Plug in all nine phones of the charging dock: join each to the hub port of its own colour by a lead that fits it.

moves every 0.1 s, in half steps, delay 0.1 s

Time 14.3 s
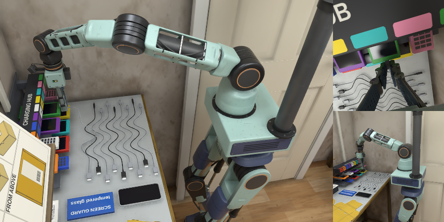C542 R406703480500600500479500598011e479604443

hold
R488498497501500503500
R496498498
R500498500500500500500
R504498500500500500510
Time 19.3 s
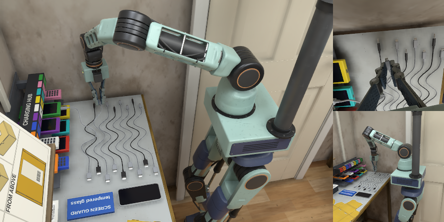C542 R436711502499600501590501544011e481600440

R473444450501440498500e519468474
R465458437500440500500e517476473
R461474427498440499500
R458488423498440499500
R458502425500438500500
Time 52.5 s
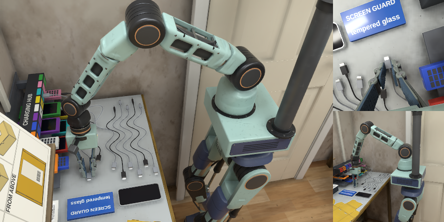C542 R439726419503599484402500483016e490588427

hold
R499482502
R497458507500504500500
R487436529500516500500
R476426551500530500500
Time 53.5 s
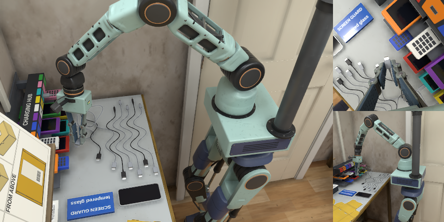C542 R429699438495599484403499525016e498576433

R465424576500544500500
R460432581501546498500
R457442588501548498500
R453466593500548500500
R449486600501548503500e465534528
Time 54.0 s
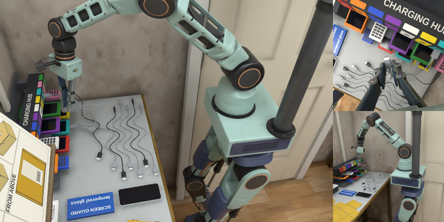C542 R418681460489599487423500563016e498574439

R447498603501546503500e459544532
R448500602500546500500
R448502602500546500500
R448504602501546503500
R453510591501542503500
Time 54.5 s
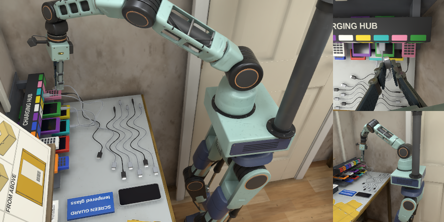C542 R403680487486599493457500590016e487586449

R459518574501534503500
R465522543501522503500
R467518518
R481508502502504501500
R494504499
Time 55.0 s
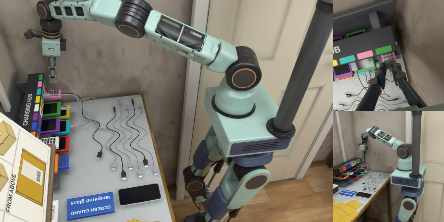C542 R393685501483599497478499598016e480602461

hold
hold
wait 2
R496498500500498500500
R492498498
R490500498
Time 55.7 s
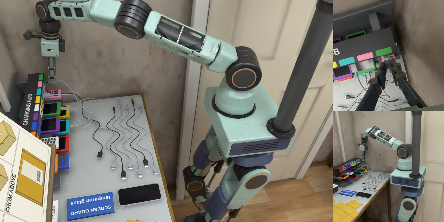C542 R392684500483599497478499598016e480602461

R490500498499500502500
R488500497
R486500498498500504500
R482500496
R480500495500500504500
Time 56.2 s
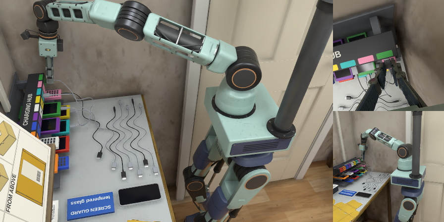C542 R391684500483599496478500598016e479604463

R476500495
R476500495
hold
R480500495
hold
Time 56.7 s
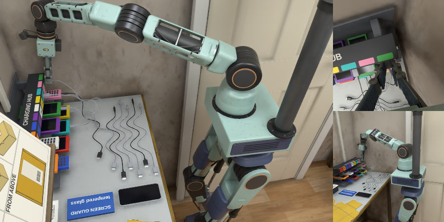C542 R389684500484599496478500598016e479607464

hold
hold
hold
R488500497
R495500497501500503500
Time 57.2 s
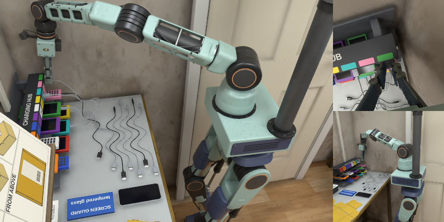C542 R389684500484599497478500598016e478607464

R498500499
R503500499500498500510
R503500499500498500509
R502500501500500500500
hold
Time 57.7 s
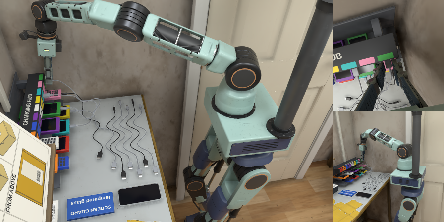C542 R390685500483599497478499597027e479605463

R502496501
R505480498500498500500
R513466491500494500500e510472483
R539472468500482500500e521440455
R567488441500468500522e535414435
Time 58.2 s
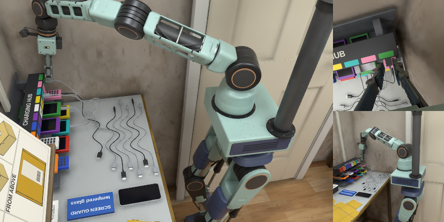C542 R391681499483599497476499597025e480602461

R584498424501460498500e545410431
R587502421501458498500e549420441
R588506424502456496500
R590506421502456496500
R587508421500456496500
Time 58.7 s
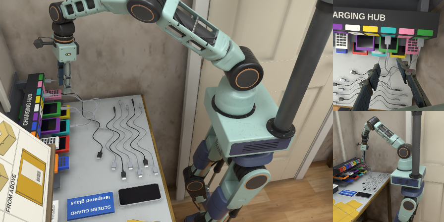C542 R415680479485599491440498580047e496575443

R587514421500456496500
R584522424502456496500
R581534425501456498500
R577552430499456497500e523482484
R572566436500456496500
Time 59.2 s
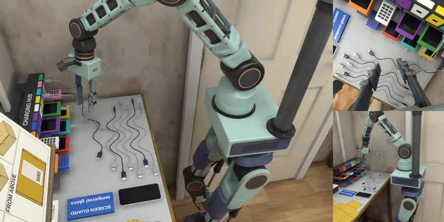C542 R436685460491599488415498553047e507565439

R567576436502456496500
R563576441501458498500
R562574443500458500500
R554566450500464500500
R543552460500472500500
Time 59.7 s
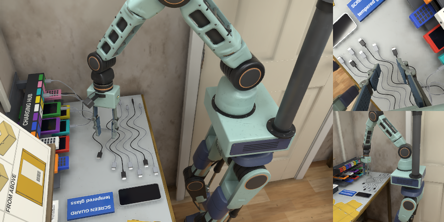C542 R454705444497599486401499515047e507566437

R531538472500480500500
R516518485500490500500
hold
hold
hold
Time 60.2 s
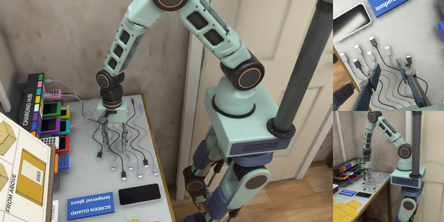C542 R461713438499599487400499499047e505568437

R498514490500500500477
R495532478500502500500
R492546470501504498500e472534480
R491550467e470538479
R495546478500502500500e472532489
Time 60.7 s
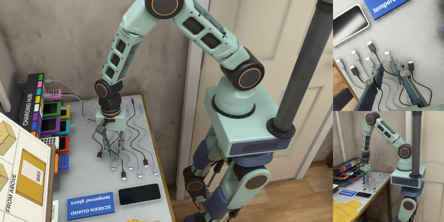C542 R460720433500599487400500501024e501572435

R497536492499502502497e477524502
R500520500
R500508500499500502479
hold
hold
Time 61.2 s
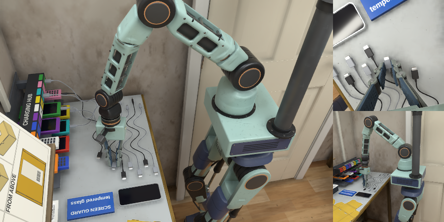C542 R460727431499599487400499502017e496578434

hold
hold
hold
R497480501
R494458504500504500500
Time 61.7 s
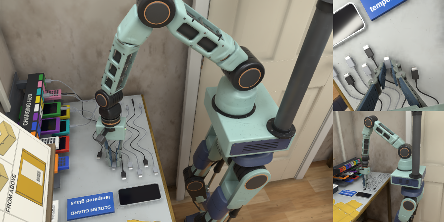C542 R460726431499599487400500501016e496578434

R476438518500518500500
R454432534500534500500
R438428544499546497500
R432424548501552498500
R429424549500552500500e511494485
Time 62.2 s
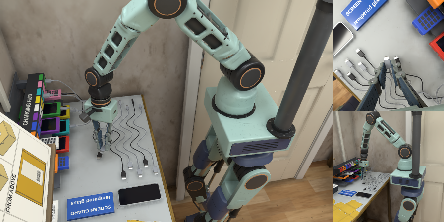C542 R449709438496599487404500529016e503571432

R427424548500552500500
R429428549500552500500
R429428549502552501500
R426430550502552501500
R421438551502554501500
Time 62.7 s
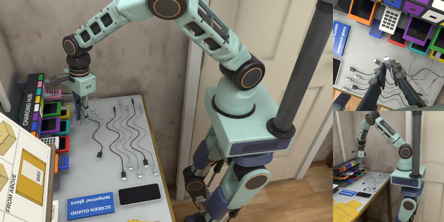C542 R429688451490599491429500571016e504570430

R417460556500554500500
R410480560499552502500
R417502556499548502500
R429516544501542503500e449564514
R447522524501526503500e464552507
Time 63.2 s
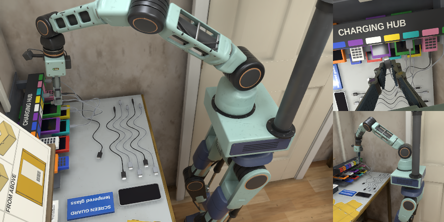C542 R407681466488599496470500595016e492582434

R464522505501512503500
R483514499
hold
R500500500
hold
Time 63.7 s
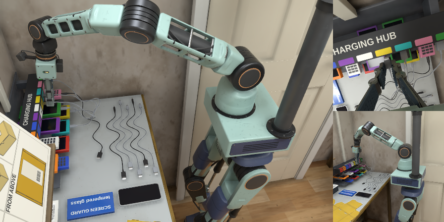C542 R400685467486599498479499598016e486591435

hold
hold
R498500499
R495500497
R491502496
R490502498
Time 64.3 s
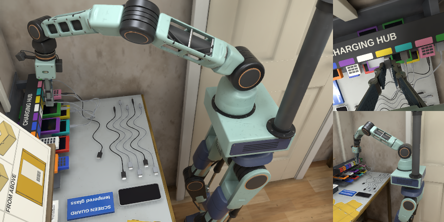C542 R399685467486599498478499598016e486591435

R487502499499500502500
R486502498
R482502496
R478502494
R476502495500500504500
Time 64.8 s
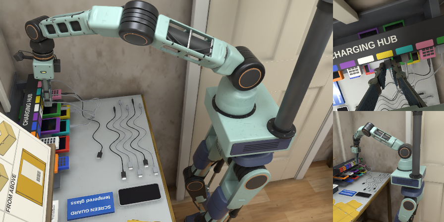C542 R398685466487599497478500598016e485593436

R474502494499500506500
R474502494
hold
hold
hold
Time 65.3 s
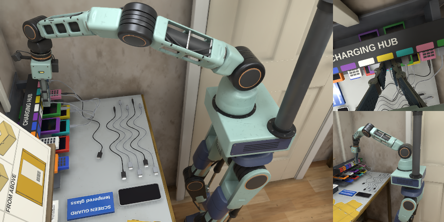C542 R397685466487599497478500598016e484594437

R488502497500500504500
R496502498501500503500
R501500498
R504500500500500500510
R504500500500500500509
hold
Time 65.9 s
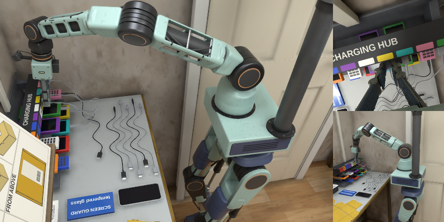C542 R397685466486599498479499598016e485593436

hold
hold
hold
R500498500
R507480499500496500500
